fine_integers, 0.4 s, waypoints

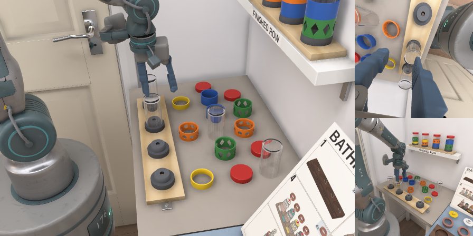R 278 210 142, -3 10 -99, -96 -27 0, 57. Camera 509 -570 639, -16 79 -59, 99 16 -5
27809,20993,14229,-24498,18676,1256,5682

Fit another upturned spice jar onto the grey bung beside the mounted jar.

28524,21157,12961,-24955,19036,49,5682
